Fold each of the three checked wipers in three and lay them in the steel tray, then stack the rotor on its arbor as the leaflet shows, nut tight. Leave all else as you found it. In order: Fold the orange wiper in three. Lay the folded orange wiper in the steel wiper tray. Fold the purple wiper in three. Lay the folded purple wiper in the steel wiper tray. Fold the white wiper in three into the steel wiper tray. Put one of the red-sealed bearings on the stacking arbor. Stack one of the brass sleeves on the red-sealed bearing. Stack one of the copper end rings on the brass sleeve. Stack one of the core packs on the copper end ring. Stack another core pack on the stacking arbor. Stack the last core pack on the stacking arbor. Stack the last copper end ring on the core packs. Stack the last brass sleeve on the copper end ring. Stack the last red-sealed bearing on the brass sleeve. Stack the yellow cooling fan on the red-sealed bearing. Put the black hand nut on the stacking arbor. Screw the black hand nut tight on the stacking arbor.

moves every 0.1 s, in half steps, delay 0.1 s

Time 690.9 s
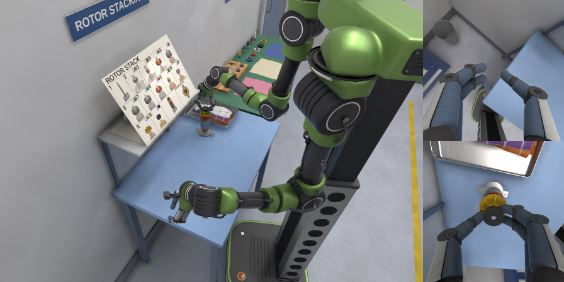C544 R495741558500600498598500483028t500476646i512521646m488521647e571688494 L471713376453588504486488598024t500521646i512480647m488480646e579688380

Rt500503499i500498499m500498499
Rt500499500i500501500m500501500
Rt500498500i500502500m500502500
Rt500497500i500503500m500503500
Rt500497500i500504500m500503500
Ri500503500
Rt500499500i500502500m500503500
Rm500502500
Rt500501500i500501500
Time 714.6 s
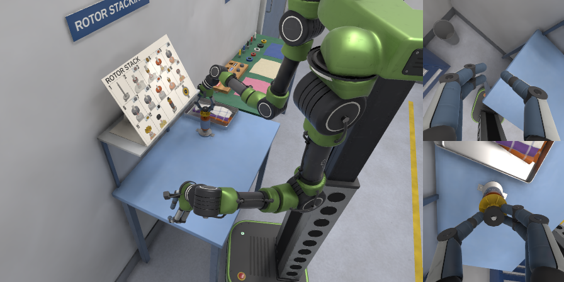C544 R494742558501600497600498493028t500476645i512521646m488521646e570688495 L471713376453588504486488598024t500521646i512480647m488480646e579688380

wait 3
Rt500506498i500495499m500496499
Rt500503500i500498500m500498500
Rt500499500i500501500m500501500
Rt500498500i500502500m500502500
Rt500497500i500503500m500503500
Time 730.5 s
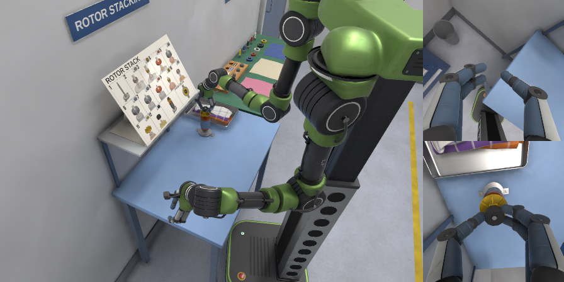C544 R494742558500600499589500455026t500478644i512521645m488521646e573688491 L471713376453588504486488598024t500521646i512480647m488480646e579688380

hold
Rt500509498i500494499m500493498
Rt500501500i500499500m500500501
R502498498t500499500i500501500m500501500
R502498498t500498500i500502500m500502500
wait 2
Rt500497500i500503500m500503500
hold
Ri500503500m500503500
Rt500498500i500502500m500503500
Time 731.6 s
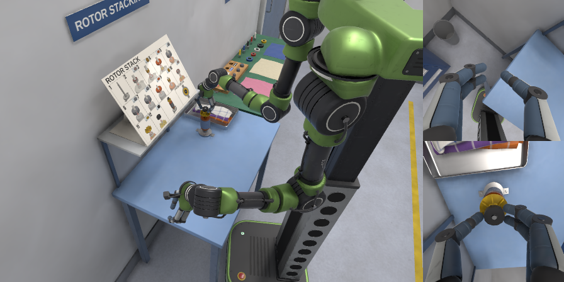C544 R494741558500600499589500455035t500473645i512525646m488526646e573688491 L471713376453588504486488598024t500521646i512480647m488480646e579688380

Rt500498500i500502500
hold
R502498498500484500500i500502500
R502498498500456500500
R502498500500432500500
R502498500500416500500
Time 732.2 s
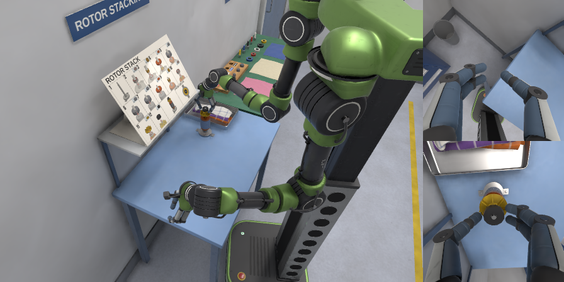C544 R494742558500600499593499463041t500471645i512529646m488529646e573688492 L471713376453588504486488598024t500521646i512480647m488480646e579688380

R500498502500410502500
R502500500500406502500
R500498500500406502500
R502498500500406502500
R500496500500406502500
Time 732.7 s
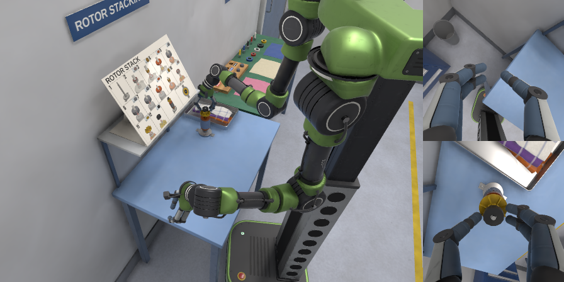C544 R495742558501600500597499523041t500471645i512529646m488529646e568688497 L471713376453588504486488598024t500521646i512480647m488480646e579688380

R500498500500406500500
R500498500500406500500
R500498500498408500500
R502496498498422500500t500501500m500499500
R503496496498450500500t500506499i500496499m500495499
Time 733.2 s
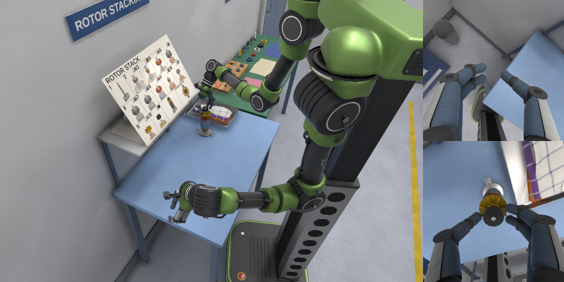C544 R494742558501600501563499577041t500471645i512529646m488529646e561685506 L471713376453588504486488598024t500521646i512480647m488480646e579688380

Rt500501500i500499500m500499500
Rt500506499i500494499m500495499
Rt500498501i500500501m500501501
hold
Rt500500501i500501501m500500501
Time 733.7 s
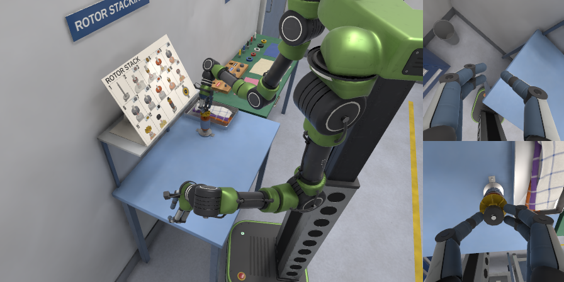C544 R494741558501600500545500589035t500474645i512526646m488526646e559684509 L471713376453588504486488598024t500521646i512480647m488480646e579688380

Rt500506499i500496499m500495499
Rt500513497i500491498m500490498
Rt500501500i500499500m500498500
Rt500505498i500497499m500497499
Rt500512496i500492498m500491497
Rt500518493i500488496m500487495
Rt500517494i500489497m500488496
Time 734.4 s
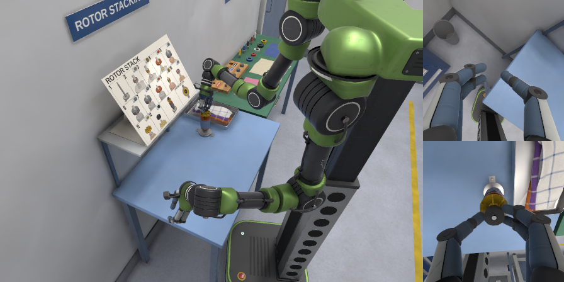C544 R494742558501600500545500589027t500477644i512521645m488521646e559684509 L471713376453588504486488598024t500521646i512480647m488480646e579688380

Rt500518494i500488497m500487496
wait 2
R502498500500514500500
R502498500500530500500
R502498500500542500500
R502498500500546500500
R502498500500546502500
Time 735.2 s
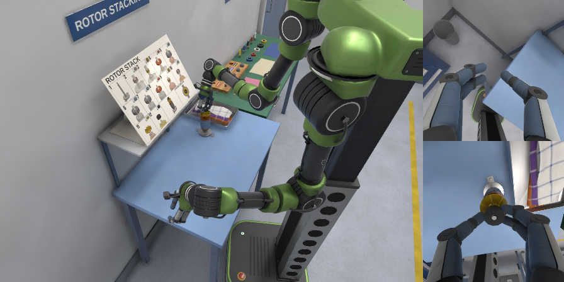C544 R494742558501600500558499581026t500478644i512521646m488521646e560685507 L471713376453588504486488598024t500521646i512480647m488480646e579688380

R502498500500546502500
R502498500500548502500
R502498500500548500500
R502498500500548500500
R502498500502546500500
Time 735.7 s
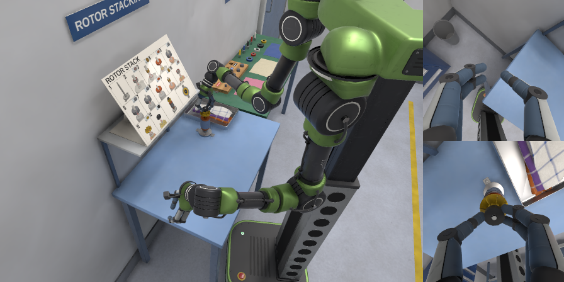C544 R494742558501600499581500558026t500478644i512521646m488521646e564686503 L471713376453588504486488598024t500521646i512480647m488480646e579688380

R502498500502546500500
R502498500500546500500
R502498500500546500500
R502498500500546502500
R502498500502548502500
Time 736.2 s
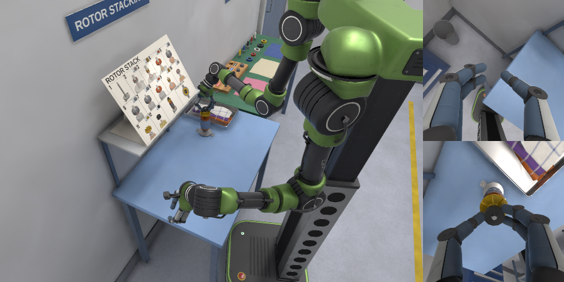C544 R494742558501600499596499530026t500478644i512521646m488521646e567687499 L471713376453588504486488598024t500521646i512480647m488480646e579688380

R504498499502548502500
R504498499500546500500
R502498500500546500500
R502498500500546500500
R502498498500546500500
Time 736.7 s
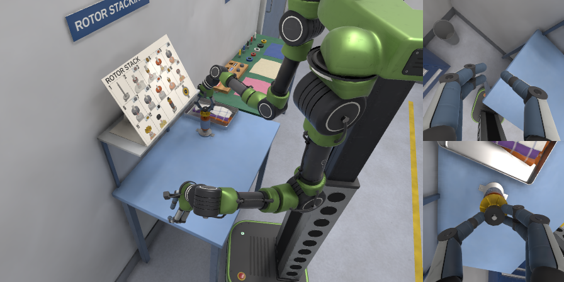C544 R494742558501600499600499497026t500478644i512521646m488521646e570688495 L471713376453588504486488598024t500521646i512480647m488480646e579688380

R502498498502546500500
R502498498502548500500
R504498499502548500500
R502498498500544502500
R502498498500532502500
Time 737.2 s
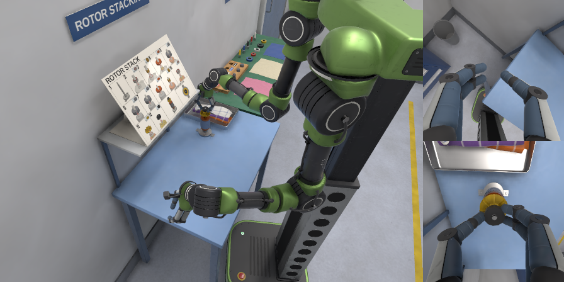C544 R494742558501600500594499465026t500478644i512521646m488521646e572688492 L471713376453588504486488598024t500521646i512480647m488480646e579688380

hold
R502498498
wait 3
Rt500509497i500494498m500493498
Rt500501500i500499500m500499500
Rt500499500i500501500m500501500
Rt500498500i500502500m500502500
hold
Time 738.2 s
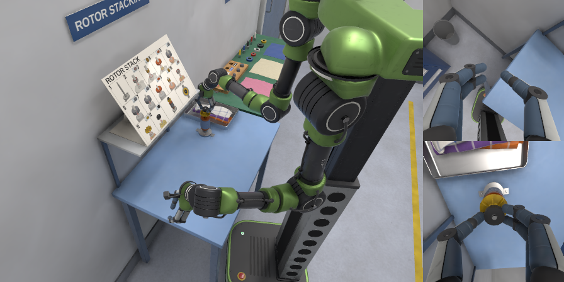C544 R494742558500600499589500455030t500476645i512523646m488523646e573688491 L471713376453588504486488598024t500521646i512480647m488480646e579688380

hold
Rt500497500i500504500m500504500
Ri500503500m500503500
Ri500503500m500503500
Rt500498500i500502500m500502500
R502498500500484500500t500498500i500502500
R502498500500456500500
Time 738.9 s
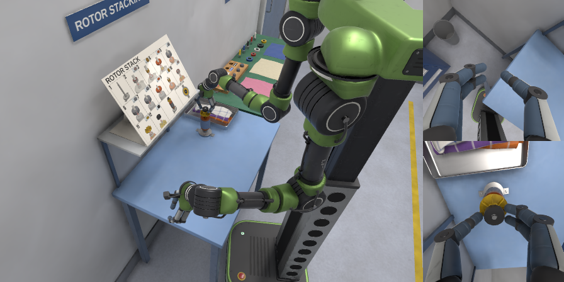C544 R494742558500600499589500455038t500472645i512527646m488527646e573688491 L471713376453588504486488598024t500521646i512480647m488480646e579688380

R502498500500432500500m500501501
R502498500500416500500t500499501
R502498500500410500500
R502498500500406502500
R500498500500406502500
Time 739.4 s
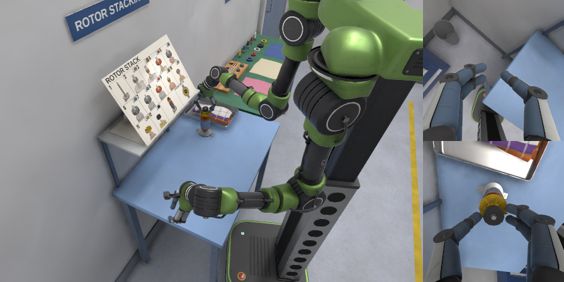C544 R495742558501600500600499497041t500470646i512528646m488529647e571688495 L471713376453588504486488598024t500521646i512480647m488480646e579688380

R500498500500406502500
R500498500500406502500
R502498500500406500500
R502498500498406500500
R500496500498406500500
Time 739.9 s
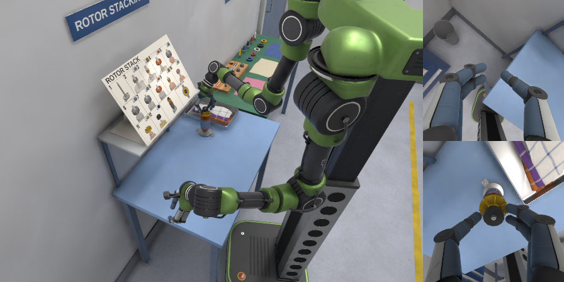C544 R495742558501600501581499558041t500470646i512528646m488529647e565686502 L471713376453588504486488598024t500521646i512480647m488480646e579688380

R500496498498422500500t500503499i500499500m500497499
Rt500506499i500497500m500495499
R503498496498476500500t500502499i500499500m500498499
R503498496500492500500t500499500
Rm500501501
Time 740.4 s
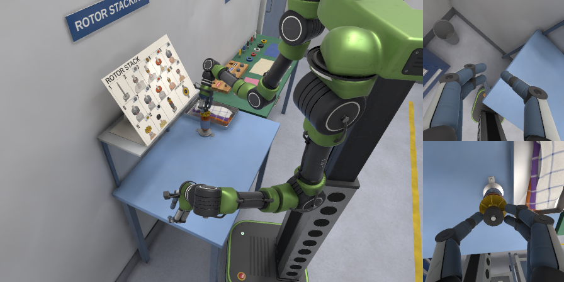C544 R494742558500600500546500589035t500474645i512527646m488526646e559684509 L471713376453588504486488598024t500521646i512480647m488480646e579688380

Rm500501501
Rt500501500m500499500
Rt500507498i500495499m500494498
Rt500501500i500499500m500498499
Rt500507498i500494499m500493499
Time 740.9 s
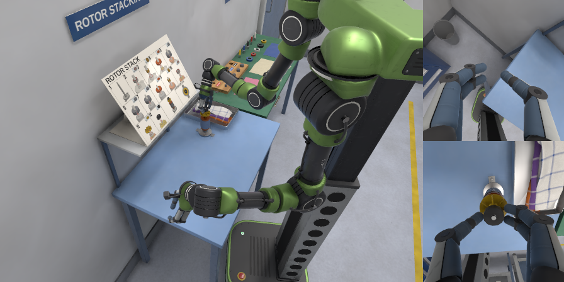C544 R494742558501600500545500589032t500475644i512525646m488524646e559684508 L471713376453588504486488598024t500521646i512480647m488480646e579688380

Rt500512497i500491498m500491498
hold
Rt500514496i500491498m500489497
Rt500511496i500493498m500490497
Rt500511497i500493499m500490498
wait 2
R502498500500514500500i500493498
R502498500500528500500
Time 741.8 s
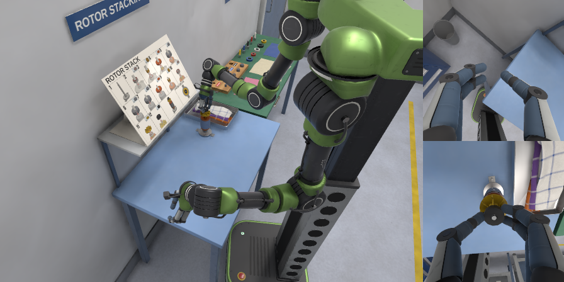C544 R494742558501600500545499589027t500477644i512521646m488521646e559684508 L471713376453588504486488598024t500521646i512480647m488480646e579688380

R502498498500540500500
R502498498500546500500
R502498498500546502500
R502498500500548502500
R502498500500546502500t500512496i500493498m500490497
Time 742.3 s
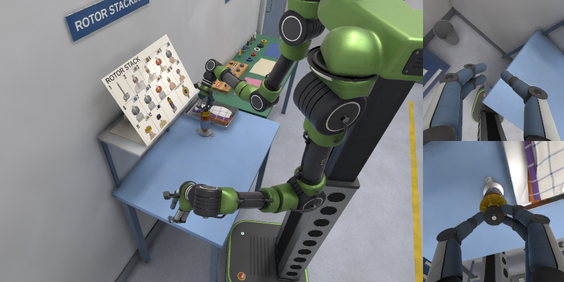C544 R494742558501600500568499573027t500477644i512521646m488521646e562685506 L471713376453588504486488598024t500521646i512480647m488480646e579688380

R502498498500548500500t500511497
R502498498500546500500
R502500498500546500500
R502500500500546502500
R502498500500548502500t500512496
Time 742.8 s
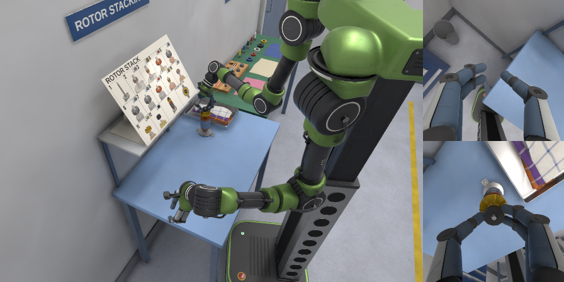C544 R494742558501600499588499548027t500477645i512521646m488521646e565687501 L471713376453588504486488598024t500521646i512480647m488480646e579688380

R502498498502548500500t500511496
R502498498502546500500i500494498
R502498500502546500500
R502498498500546500500t500511497
R502498500500546500500
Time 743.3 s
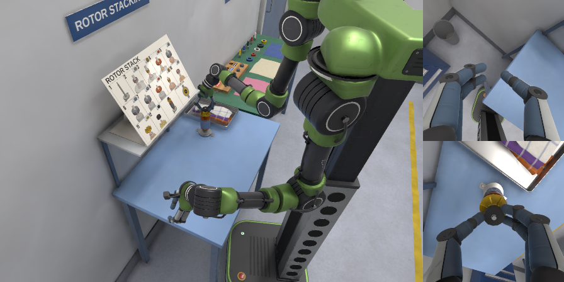C544 R494742558501600500599499517027t500477644i512521646m488521646e569688497 L471713376453588504486488598024t500521646i512480647m488480646e579688380

R502498500500546502500
R502498498502548502500
R502498498502548500500
R502498498502546500500
R502498500500546500500
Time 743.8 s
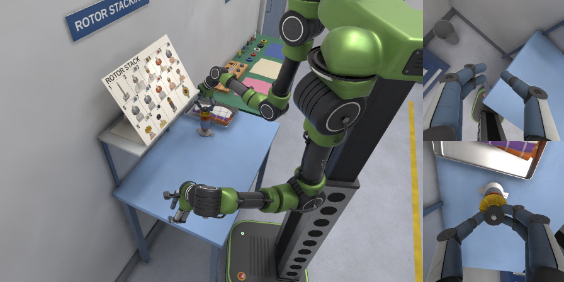C544 R494742558501600500599499484027t500477645i512521646m488521646e571688494 L471713376453588504486488598024t500521646i512480647m488480646e579688380

R502500500500546500500
R502498498500544500500
R502498498502532502500
hold
hold
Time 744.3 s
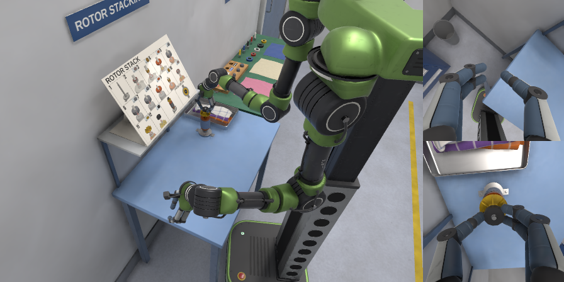C544 R494742558500600499590500457027t500477645i512521646m488521646e573688492 L471713376453588504486488598024t500521646i512480647m488480646e579688380

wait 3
Rt500506498i500497499m500495498
Rt500499500i500499500m500499500
Rt500498500i500501500m500501500
Rt500498500i500502500m500502500
hold
R500500500
Rt500497500i500504500m500503500
Rt500498500i500503500m500503500
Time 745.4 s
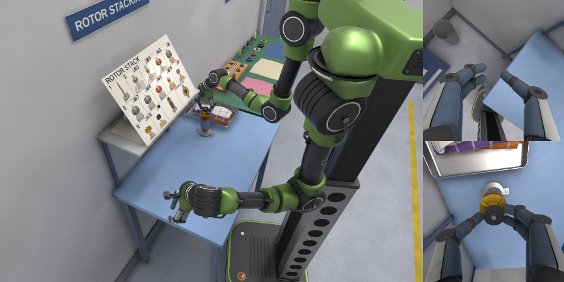C544 R494742558500600500589500455032t500474645i512523646m488524646e573688491 L471713376453588504486488598024t500521646i512480647m488480646e579688380

Rt500498500i500503500m500504500
Rt500498500i500502500m500503500
R502498498500486500500
R502498498500458498500t500498501i500502501
R504498499500432498500
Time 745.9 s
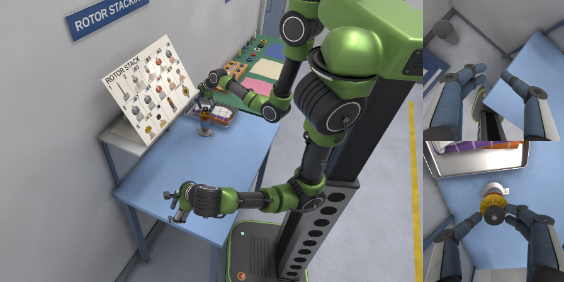C544 R494742558500600500590500457039t500471645i512527646m488528646e573688491 L471713376453588504486488598024t500521646i512480647m488480646e579688380

R502498500500416500500m500501500
R502498502500408502500
R500498500498406502500
R500498500498406502500
R500498500500406502500
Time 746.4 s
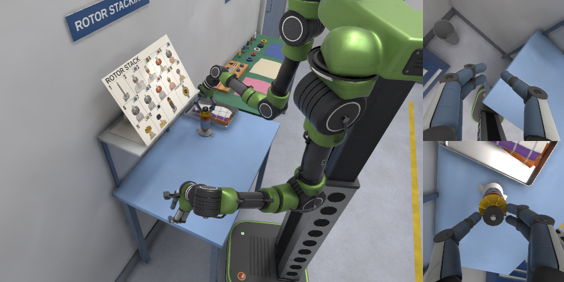C544 R495742558501600500600499510042t500470646i512529647m488529646e570688496 L471713376453588504486488598024t500521646i512480647m488480646e579688380

R500498500500406502500
R502498500500406500500
R502496500498406500500
R502496500498406500500
R500496498498422500500t500502499i500498499m500499500
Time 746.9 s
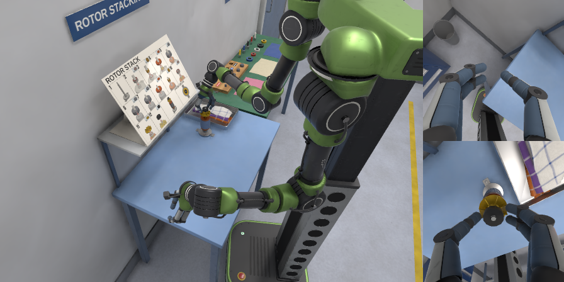C544 R495742558501600501573499569042t500470646i512529647m488529646e563686504 L471713376453588504486488598024t500521646i512480647m488480646e579688380

Rt500506499i500495499m500496500
R503498496500476500500t500502500i500498500m500499500
Rt500506499i500495499m500496499
Rt500498500i500501500m500500501
R502498498500500500500
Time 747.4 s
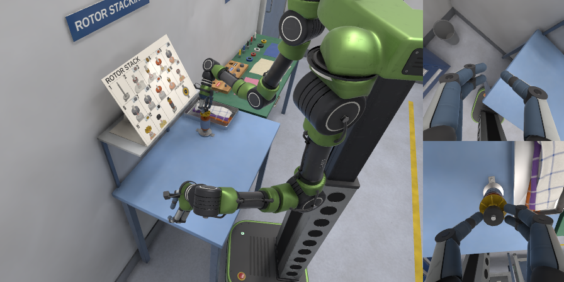C544 R494742558500600500545500589035t500474645i512526646m488526646e559684508 L471713376453588504486488598024t500521646i512480647m488480646e579688380

Rt500501500i500500501m500500501
Rt500507499i500496500m500496499
Rt500514497i500490498m500490497
Rt500501500i500499500m500497499
Rt500505498i500497499m500496499
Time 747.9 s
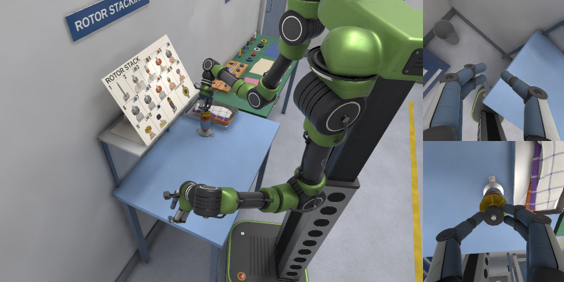C544 R494742558500600500545500589029t500476645i512522646m488523646e559684508 L471713376453588504486488598024t500521646i512480647m488480646e579688380

Rt500512496i500492498m500491498
Rt500517494i500488496m500487496
hold
Rt500518494i500488496m500487496
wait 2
R502498500500514500500
R502498500500530500500
R502498500500540500500
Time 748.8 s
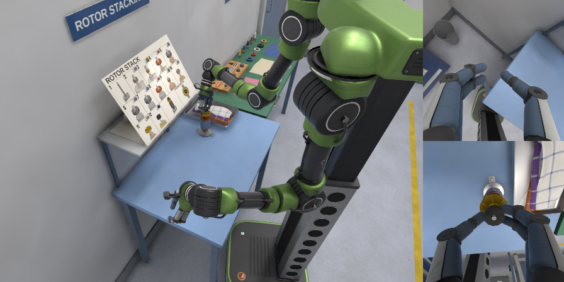C544 R494742558501600500548500588026t500478644i512521645m488521646e559684508 L471713376453588504486488598024t500521646i512480647m488480646e579688380

R502498500500546500500
R502498500500548500500
R502498500500548502500
R502498500500548502500
R502498500500546502500
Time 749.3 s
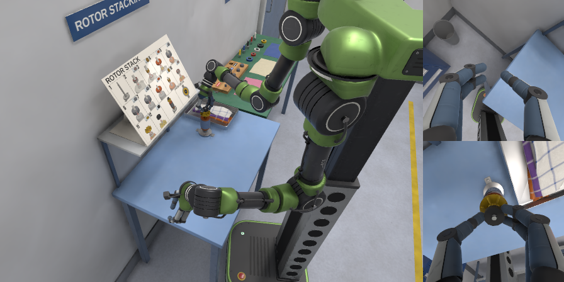C544 R494742558501600500573500569026t500478644i512521645m488521646e562686505 L471713376453588504486488598024t500521646i512480647m488480646e579688380

R502498500500546500500
R502498500502546500500
R502498500502548500500
R502498500502548500500
R502498500500546500500
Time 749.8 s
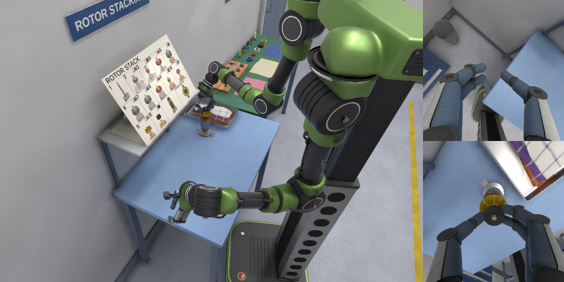C544 R494742558501600500591499541026t500478644i512521645m488521646e566687501 L471713376453588504486488598024t500521646i512480647m488480646e579688380

R502498500500546502500
R502498500500546502500
R502498498500546500500
R502498500502546500500
R502498500502548500500
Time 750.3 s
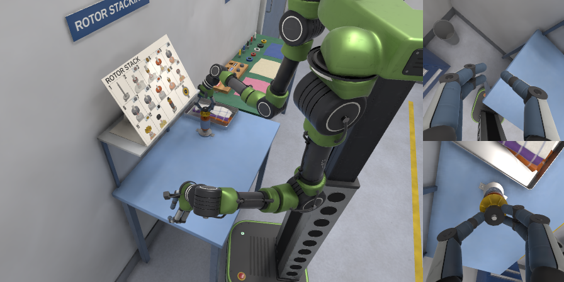C544 R494742558501600499599499510026t500478644i512521645m488521646e569688496 L471713376453588504486488598024t500521646i512480647m488480646e579688380

R502498500502548500500
R502498498500546500500
R502498498500546502500
R502498500500546502500
R502498498502546500500
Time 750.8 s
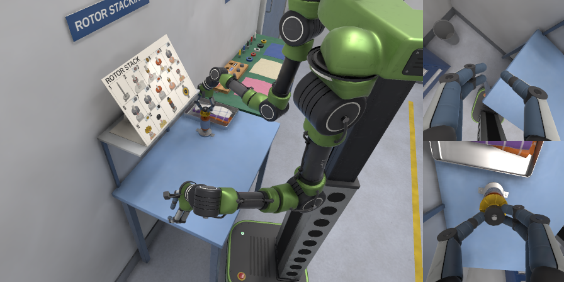C544 R494742558500600499597500478026t500478644i512521646m488521646e571688493 L471713376453588504486488598024t500521646i512480647m488480646e579688380

R502498498502544500500
R502498498502532500500
hold
R502498498500508500500
hold
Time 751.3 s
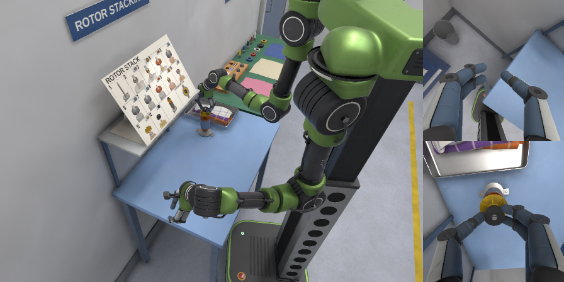C544 R494742558500600500590500456026t500478644i512521646m488521646e573688491 L471713376453588504486488598024t500521646i512480647m488480646e579688380

hold
hold
Rt500509497i500494498m500493498
Rt500501500i500499500m500499500
Rt500498500i500501500m500501500
Ri500502500m500502500
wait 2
Rt500497500i500503500m500503500
Rt500496500
Rt500497500m500503500
